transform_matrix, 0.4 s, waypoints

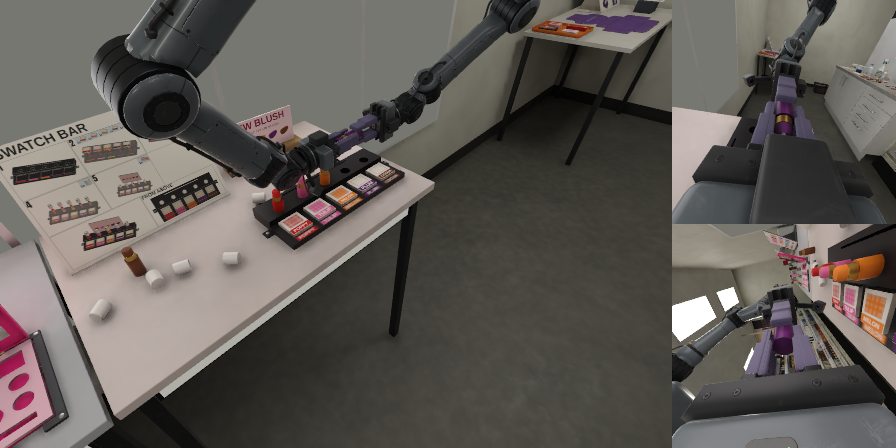R 221 36 175, 0 100 1, 0 1 -100, 26. L 221 64 175, 0 -100 0, -100 0 0, 26. Base. Camera -345 612 598, 56 -49 -67, -68 -73 -4
right matrix: 1.000 -0.001 -0.001 0.221 0.001 0.005 1.000 0.036 -0.001 -1.000 0.005 0.175; gripper: 0.026
left matrix: 0.004 -1.000 0.002 0.221 -0.002 -0.002 -1.000 0.064 1.000 0.004 -0.002 0.175; gripper: 0.026
base: 0.000 0.000 0.000

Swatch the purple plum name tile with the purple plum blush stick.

right matrix: 1.000 0.000 0.000 0.220 0.000 0.006 1.000 0.037 0.000 -1.000 0.006 0.176; gripper: 0.000
left matrix: 0.004 -1.000 0.002 0.221 -0.003 -0.002 -1.000 0.064 1.000 0.004 -0.003 0.175; gripper: 0.046
